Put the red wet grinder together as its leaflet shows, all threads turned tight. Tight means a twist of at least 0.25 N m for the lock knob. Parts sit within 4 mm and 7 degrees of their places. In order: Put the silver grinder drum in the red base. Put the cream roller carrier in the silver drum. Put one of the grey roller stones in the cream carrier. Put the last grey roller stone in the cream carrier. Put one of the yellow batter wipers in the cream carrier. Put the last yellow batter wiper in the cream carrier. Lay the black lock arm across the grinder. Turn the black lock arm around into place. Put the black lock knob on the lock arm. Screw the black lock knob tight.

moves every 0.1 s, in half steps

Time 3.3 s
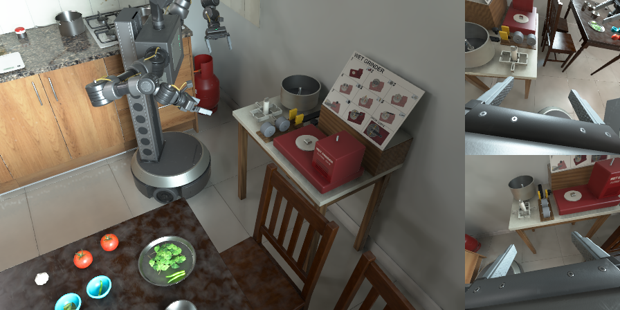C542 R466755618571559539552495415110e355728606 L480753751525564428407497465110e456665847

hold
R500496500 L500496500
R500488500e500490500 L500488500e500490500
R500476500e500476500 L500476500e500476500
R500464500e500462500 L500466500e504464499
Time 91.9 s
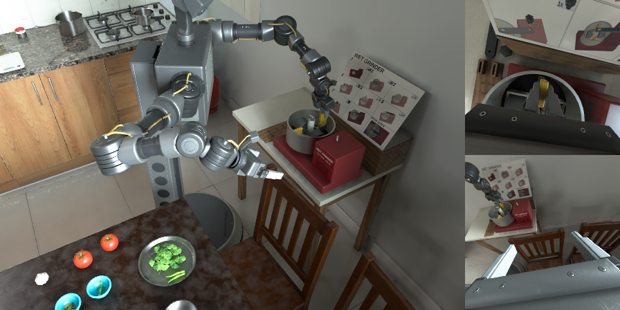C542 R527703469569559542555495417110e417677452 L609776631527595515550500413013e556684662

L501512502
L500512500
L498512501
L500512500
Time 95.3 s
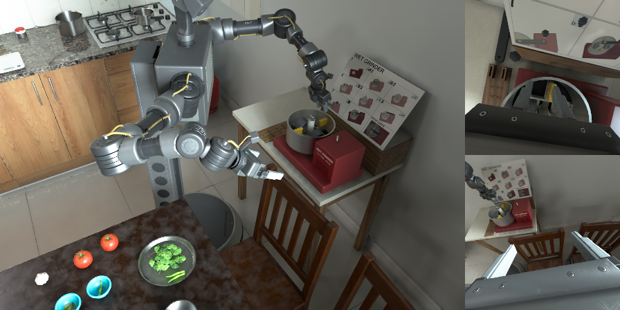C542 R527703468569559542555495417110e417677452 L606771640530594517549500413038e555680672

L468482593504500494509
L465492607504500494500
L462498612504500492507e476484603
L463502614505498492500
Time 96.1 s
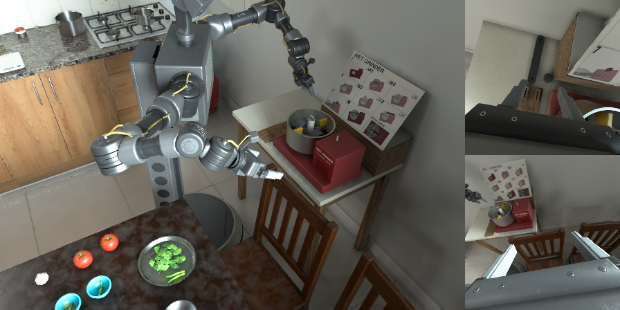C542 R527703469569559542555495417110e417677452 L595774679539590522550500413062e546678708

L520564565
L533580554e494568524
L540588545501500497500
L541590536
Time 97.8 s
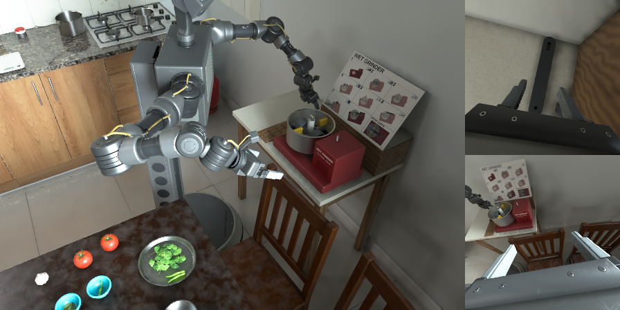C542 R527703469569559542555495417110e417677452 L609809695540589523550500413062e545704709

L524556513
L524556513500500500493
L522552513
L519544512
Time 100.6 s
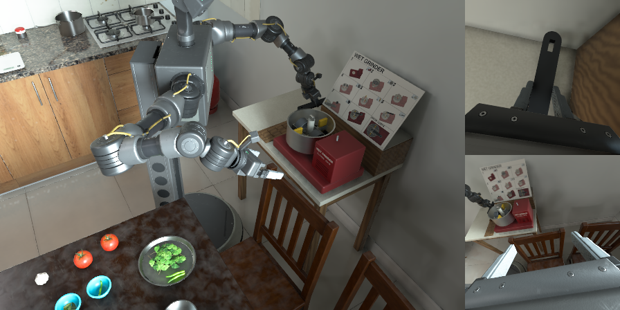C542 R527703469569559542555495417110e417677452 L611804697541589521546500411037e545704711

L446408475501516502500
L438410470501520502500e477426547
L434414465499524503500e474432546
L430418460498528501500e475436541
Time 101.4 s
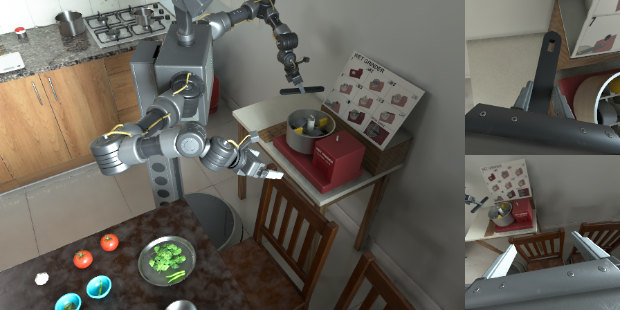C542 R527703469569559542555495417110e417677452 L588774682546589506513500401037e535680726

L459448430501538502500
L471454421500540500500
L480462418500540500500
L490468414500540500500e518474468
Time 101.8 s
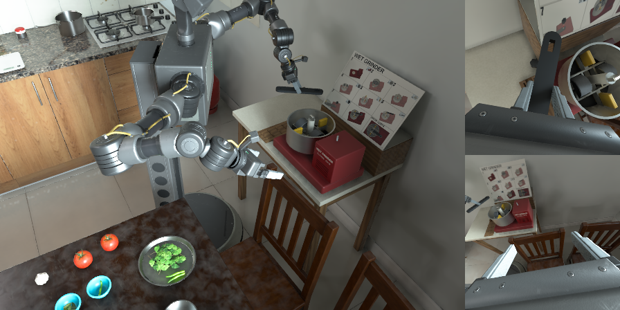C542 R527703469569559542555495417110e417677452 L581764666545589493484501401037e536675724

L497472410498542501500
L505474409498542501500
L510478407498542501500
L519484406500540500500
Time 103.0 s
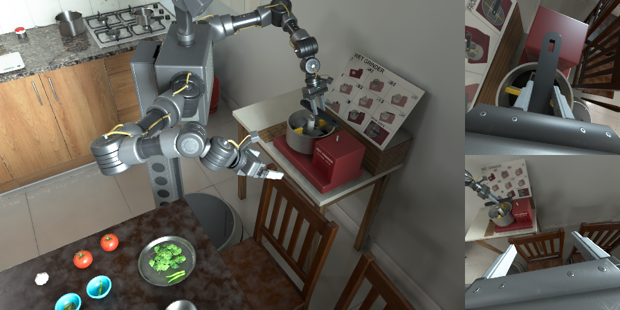C542 R527703469569559542555495417110e417677452 L598759610526589463418500443037e552674689

L530514438500522500500
L522516456500514500500
L515516471499510498500
L509512484
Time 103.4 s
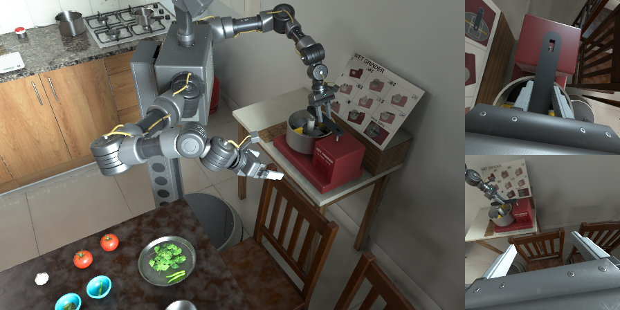C542 R527703468569559542555495417110e417677452 L602762602522589461413500451037e555677679

L504510492
hold
hold
hold
L501500502
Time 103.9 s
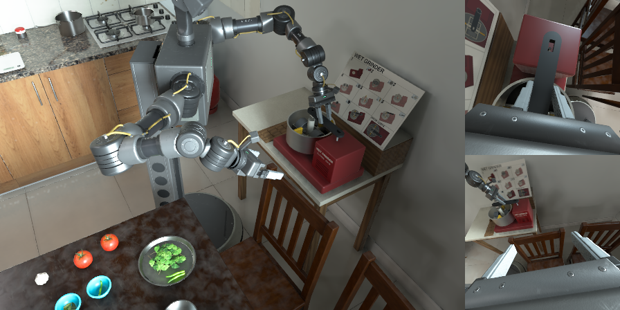C542 R527703469569559542555495417110e417677452 L602763601522589460413500451037e555679677

L501504502
L499508503
L498510501
L500510500
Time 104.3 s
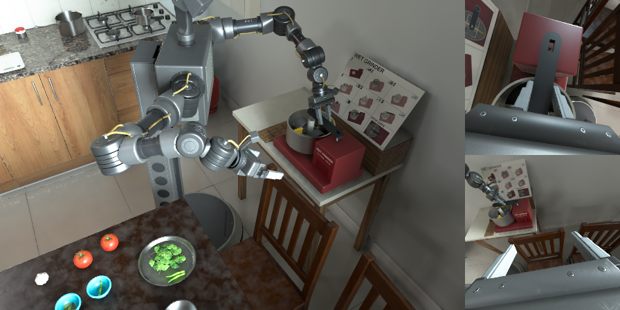C542 R527703469569559542555495417110e417677452 L602765601522589460413500451037e555680678

L500512500
L500512500
L498512501
L500512500
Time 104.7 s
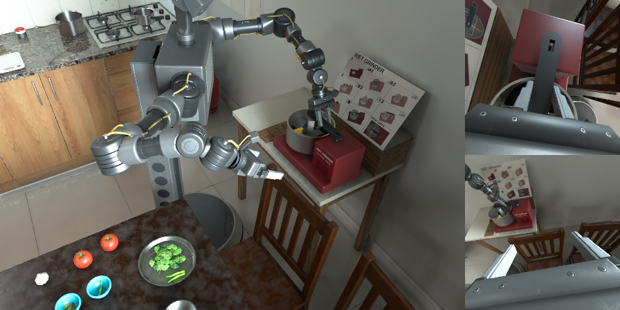C542 R527703469569559542555495417110e417677452 L602767601522589460413500451037e555681677

L500512500
L500510500
L500514500
L500518500
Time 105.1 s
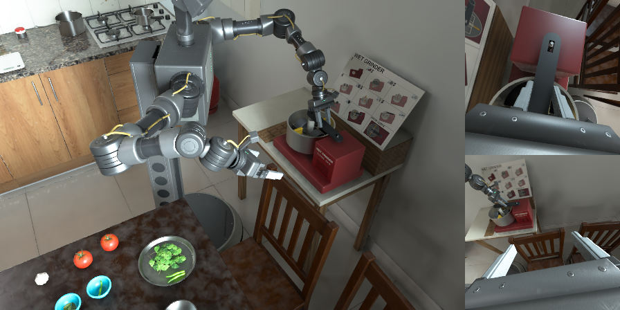C542 R527703468569559542555495417110e417677452 L602769601522589461413500451038e555682676

L501518502
L501518502
L501500502500500500500
L501500502500500500500
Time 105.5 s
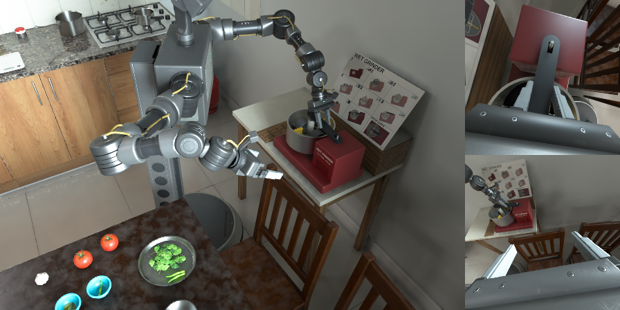C542 R527703469569559542555495417110e417677452 L602770601523589461413500451037e555683676

hold
L500500500
hold
hold
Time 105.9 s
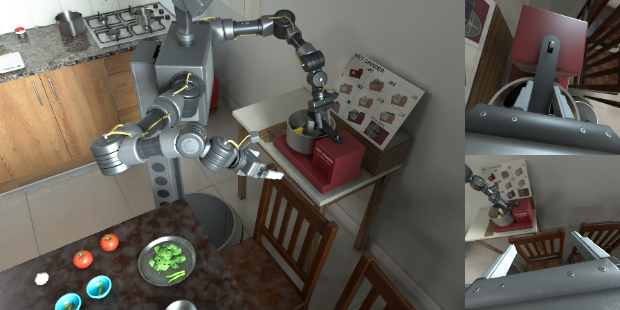C542 R527703469569559542555495417110e417677452 L602770601522589461413500451037e555683677

L498494501500500500500
L498488501
L501478502
L501474502
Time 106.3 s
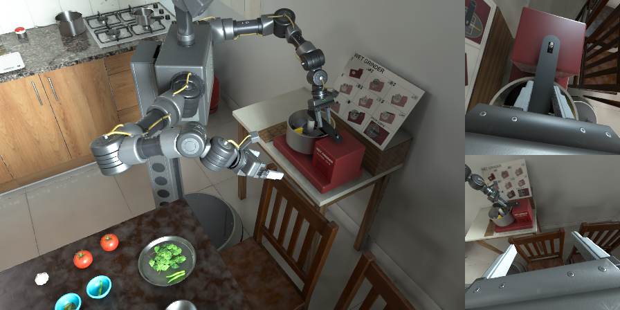C542 R527703469569559542555495417110e417677452 L602768601522589461413500451037e555682677

L500476500
L497482499
hold
hold
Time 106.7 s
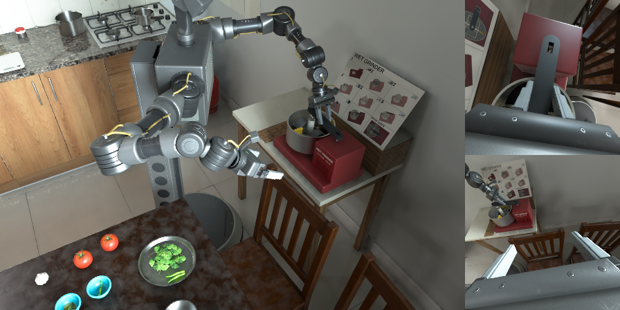C542 R527703469569559542555495417110e417677452 L602764601523589461413500451037e555680677

hold
L501498502498500501500
L500498500492500496500
L500498500489500493500
L498504501489500493500
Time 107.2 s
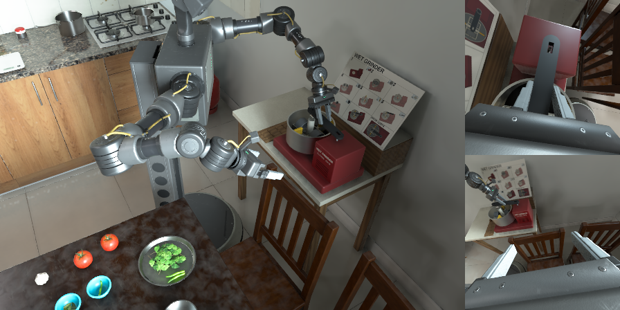C542 R527703468569559542555495417110e417677452 L602764601523588458413500451037e555681680

L501506502
L500510500
L502510499
L499512498
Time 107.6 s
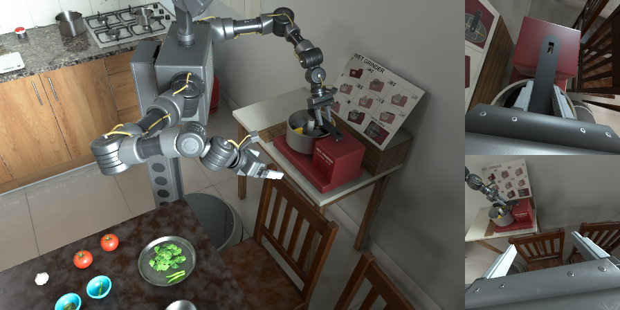C542 R527703469569559542555495417110e417677452 L602766601525586455413500451037e555683682

L498512501
L498512501
L499512503
L500512500
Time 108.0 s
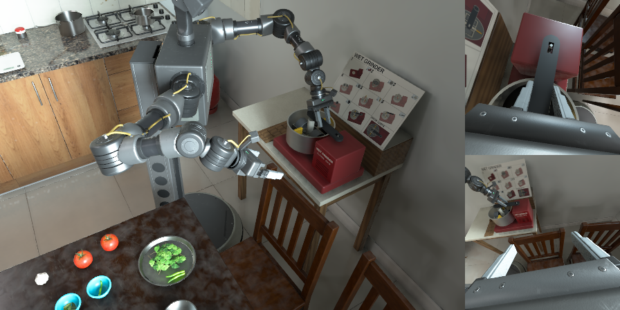C542 R527703469569559542555495417110e417677452 L602768601525586455413500451037e555684682

L500512500
L500516500
L500516500
L500518500
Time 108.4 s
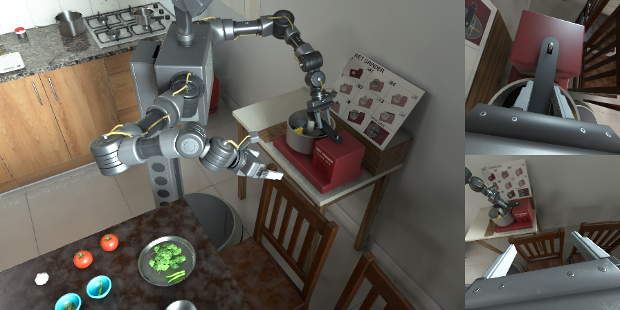C542 R527703468569559542555495417110e417677452 L602770601525586456413500451037e555685681

L501500502500500500500
hold
hold
L500500500
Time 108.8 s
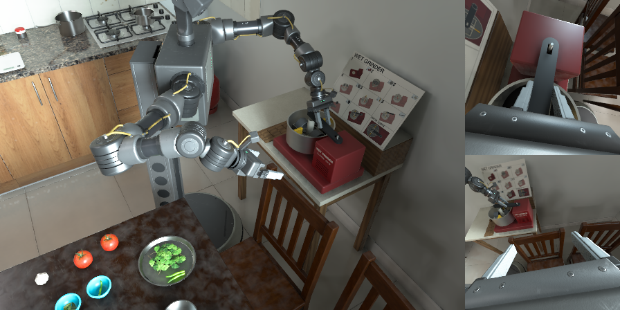C542 R527703469569559542555495417110e417677452 L602770601525586455413500451037e555685681

L498500501500500500500
hold
L500500500500500500525
hold
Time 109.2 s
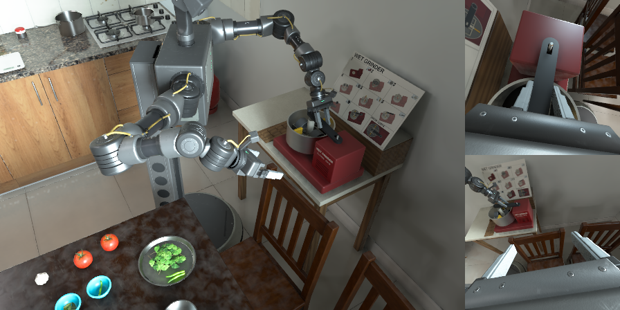C542 R527703469569559542555495417110e417677452 L602770601525586455413500451037e555685681

L500500500
hold
hold
hold
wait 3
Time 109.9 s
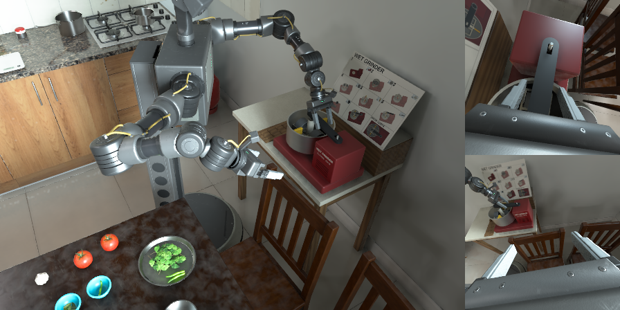C542 R527703469569559542555495417110e417677452 L602770601525586455413500451062e555685681

L496500500 B502500500
L489500500 B505500500
L484500502 B508500500
L479502501 B510500500
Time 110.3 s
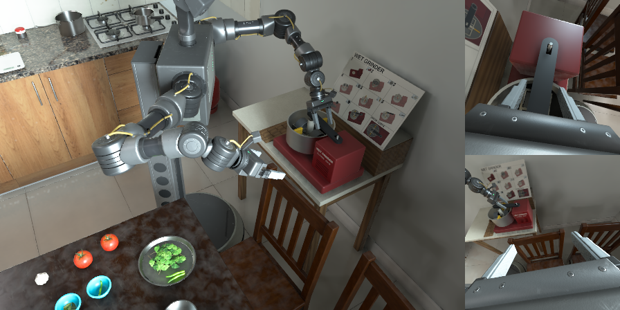C542 R529703468569559542555495417110e418677452 L602770601526586455413500451062e557685682

L474502503 B513500500
L469500503 B514500500
L468500501 B515500500
L468500501 B515500500
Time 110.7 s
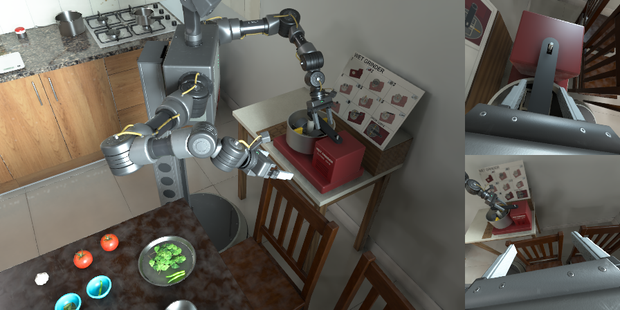C542 R535703468569559542555495417110e424677452 L602770601526586455413500451062e562685685

L467500502 B515500500
L471500502 B513500500
L473500501 B512500499
L479500501 B509500499
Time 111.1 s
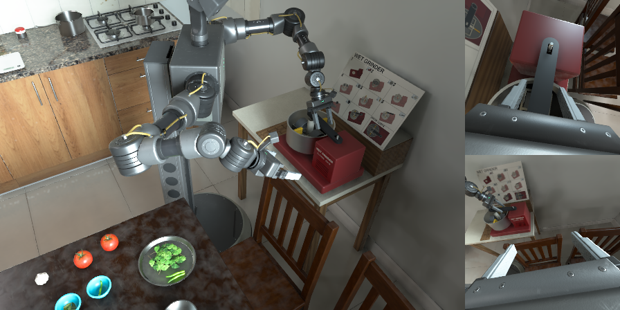C542 R541703468569559542555495416110e430677452 L602770601525586455413500451062e567685686

L485500501 B506500500
L492498501
L496498500
hold
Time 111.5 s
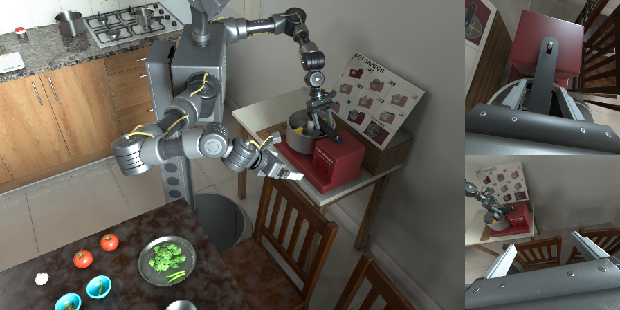C542 R542703468569559542555495417110e431677452 L602770601525586455413500451062e568685687

hold
hold
L500502500505500502500
L501502502510500505500
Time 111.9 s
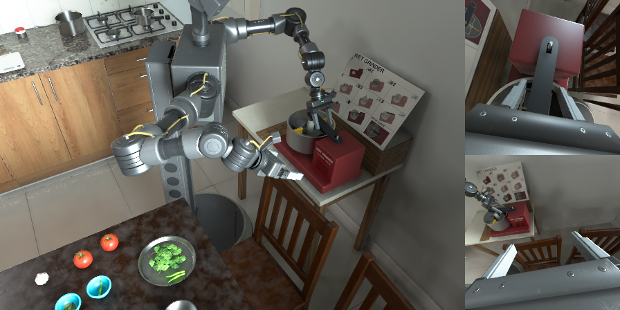C542 R542703468569559542555495417110e431677452 L602770601525586456413500451062e569684686

L503502501519500510500
L503506501524500514500
L502506499530500517500
L501506502532500518497
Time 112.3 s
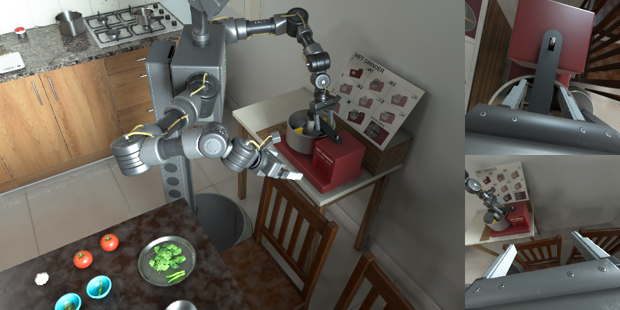C542 R542703468569559542555495416110e431677452 L602771601517593469413500451062e570680675

L501506504535500519500
L501504504535500519500
L499504503532500518500
L498504501530500517497
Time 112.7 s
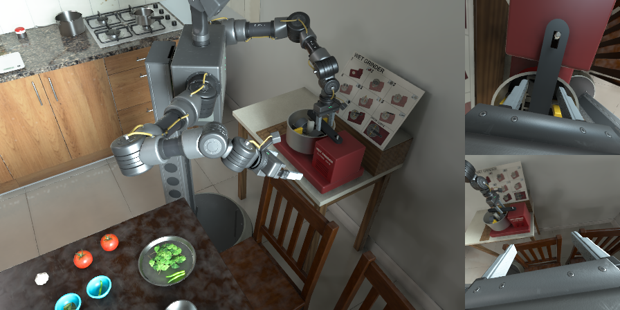C542 R542703468569559542555495416110e431677452 L602772602503600493413499451056e569678657

L499504503524500513500
L499502503518500508500
L499500503
hold
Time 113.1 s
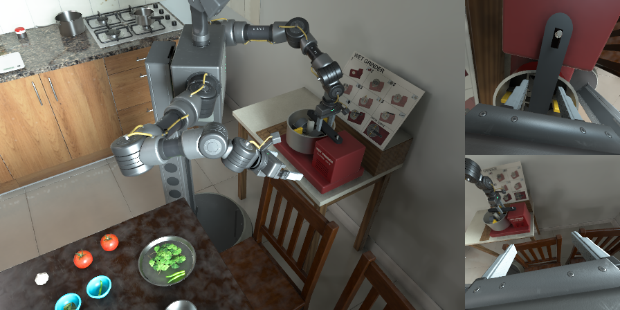C542 R542703468569559542555495416110e431677452 L602772602498600503413500451056e567678644

hold
hold
hold
L500500500500500500460
L500500500500500500460
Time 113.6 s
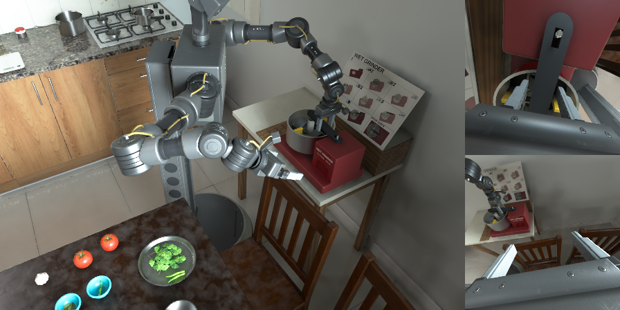C542 R542703468569559542555495417110e431677452 L602772602498600503413500451056e567678644

L500500500500500500460
L501500502500500500460
L501500502500500500462
hold
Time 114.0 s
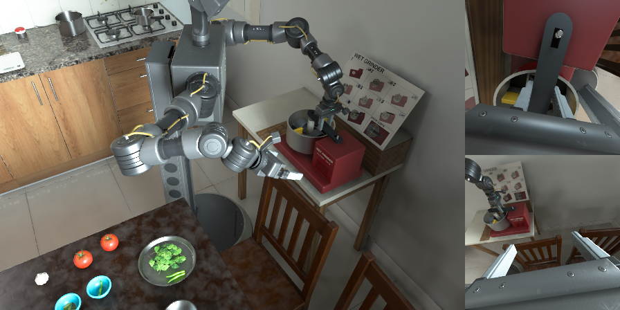C542 R542703468569559542555495417110e431677452 L602772602498600503413500451037e567678644

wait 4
L500494500
L500488500
L500476500
L500468500500496500500
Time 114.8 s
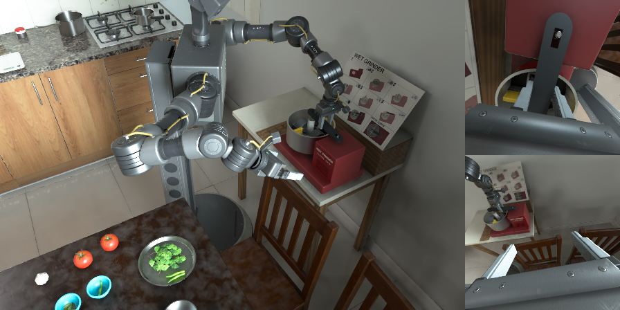C542 R542703468569559542555495417110e431677452 L602770602498600503413500451037e567677644

L500462500499486498500
L500462500499474498500
L503468501498454494500
L503478501496438495500
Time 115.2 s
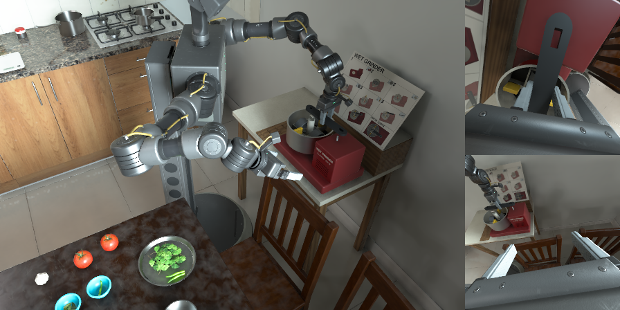C542 R541703468569559542555495417110e431677452 L602763602499600502422501438037e567673646

L500490500495424493500
L500492500495414493500e504502518
L499494498495410493500e502498512
L502494499495410493500e500492506
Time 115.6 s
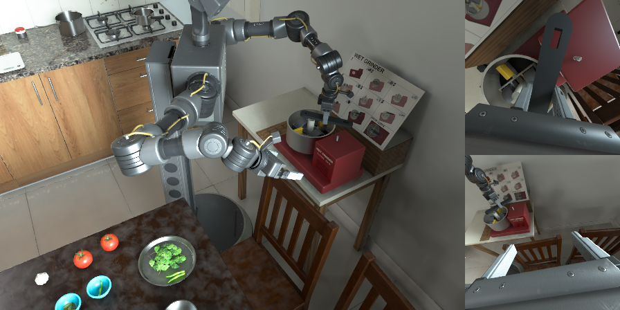C542 R542703468569559542555495417110e431677452 L602762601504600500473501404037e568674650

L500496500498410494500e499494503
L501496502499408496500e498494494
L498498501499408498500e498498488
L498500501500408500500e496496482
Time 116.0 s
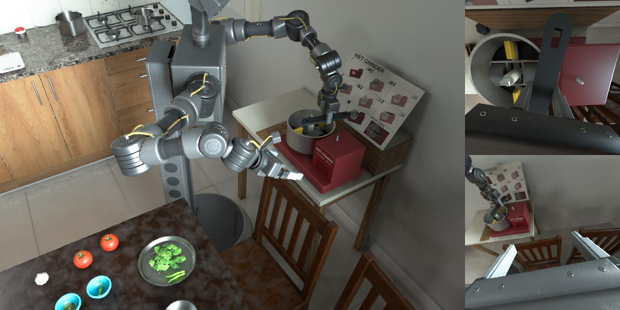C542 R542703468569559542555495417110e431677452 L602761602506600502534500406037e567673650

L498500501500410500500e496498484
L501498502500408500500e496498482
L499498503500408500500e496498484
L499500503500408500500e496498482
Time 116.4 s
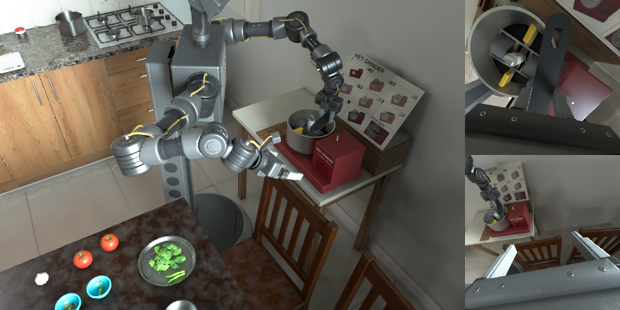C542 R542703468569559542555495417110e431677452 L602761602503600505582500443037e567673646

L499502503500408500500e497502486
L498504501500410500500e498504488
L497504499500408500500e498502488
L497504499500410500500
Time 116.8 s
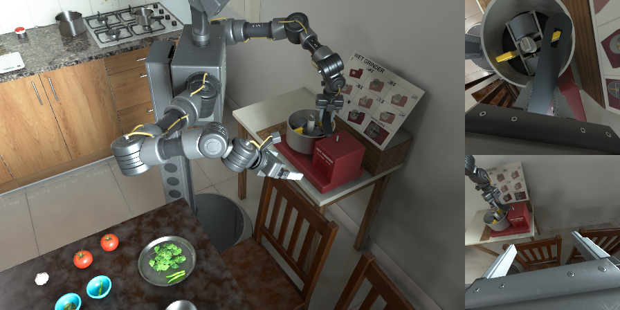C542 R542703468569559542555495417110e431676452 L602762602500600506600500500037e566673644

L498506501500416500500e500508494
L498510501500428500500e500508494
L501512502500446500500e500510496
L500514500500464500500e502514499
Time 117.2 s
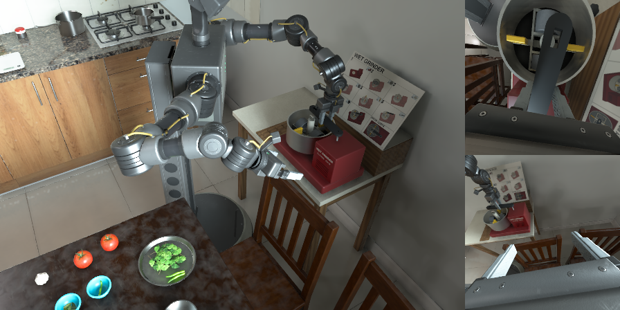C542 R542703468569559542555495417110e431677452 L602764602497600506591500541037e566675643

L498514501500480500500e503514501
L498512501e502510499
Le501504502
hold
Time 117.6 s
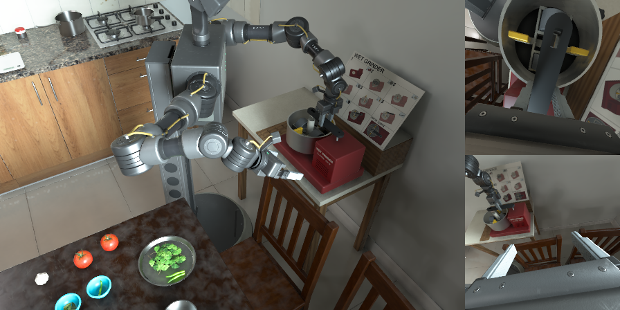C542 R542703468569559542555495417110e431676452 L602767602497600506587500549037e567677643

hold
hold
hold
L500502500
L500506500500498500500
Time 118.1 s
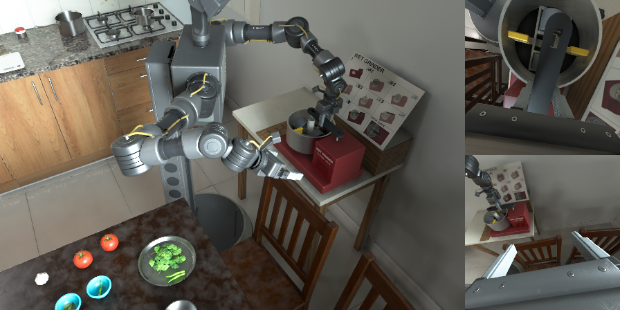C542 R542703468569559542555495417110e431677452 L602767602497600506587500549037e567677643

L500510500
L500510500
L498510501
L498512501
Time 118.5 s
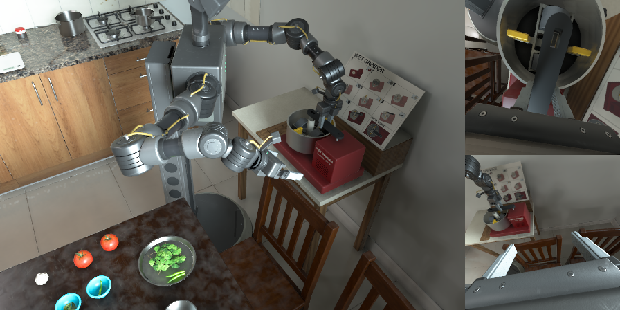C542 R542703468569559542555495417110e431677452 L602769602497600505587500550037e567679643

L499512503
L500512500
L500510500
L500510500
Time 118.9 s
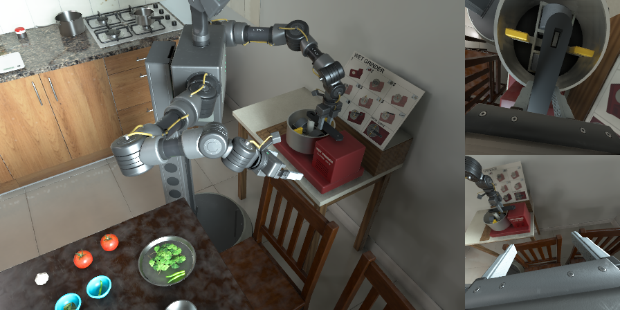C542 R542703468569559542555495417110e431677452 L602771602497600505587500550037e567680642

L501510502
L501510502
L501512502
L500512500
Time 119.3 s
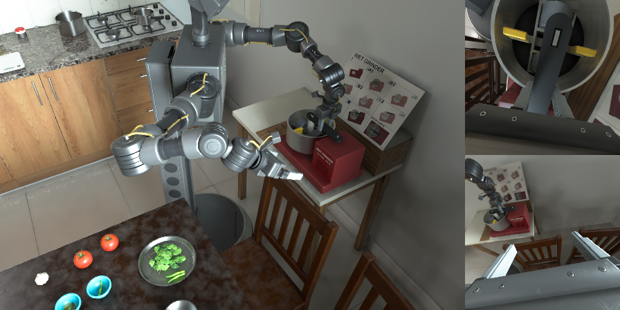C542 R542703468569559542555495417110e431677452 L602774602497600505587500550037e567682642

L500512500
L500510500
L501508502
hold
